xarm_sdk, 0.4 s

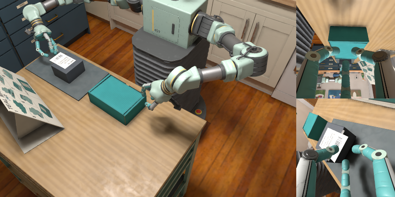R 491 -447 92, 33 78 -53, 1 -57 -82, 33, tips 0 -25 147, 21 12 146, -22 13 147. L 495 179 155, 0 -58 -82, 87 41 -29, 30, tips 0 23 146, 20 -11 146, -20 -11 147. Base. Camera 1082 609 1031, -51 -38 -77, -58 81 -1
right.set_servo_cartesian([491.1, -447.3, 92.0, -123.0, -11.3, -15.9])
right.set_gripper_position(200)
right.move_thumb(0.0, -24.8, 146.7)
right.move_index(21.2, 12.1, 146.4)
right.move_middle(-21.5, 12.5, 146.9)
left.set_servo_cartesian([495.0, 179.1, 155.0, -160.6, 29.9, 125.1])
left.set_gripper_position(177)
left.move_thumb(0.0, 22.7, 146.2)
left.move_index(20.2, -11.2, 146.4)
left.move_middle(-19.7, -11.1, 146.6)
base.move(0.0, 0.0, 0.0)

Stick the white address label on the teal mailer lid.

right.set_servo_cartesian([489.5, -412.2, 81.9, -123.4, -11.5, -15.9])
right.set_gripper_position(198)
right.move_index(21.5, 12.2, 146.6)
right.move_middle(-21.6, 12.6, 147.0)
left.set_servo_cartesian([494.7, 179.2, 154.9, -160.6, 30.0, 125.1])
left.set_gripper_position(180)
left.move_thumb(0.0, 23.5, 146.3)
left.move_index(20.7, -11.8, 147.1)
left.move_middle(-19.8, -11.4, 146.9)
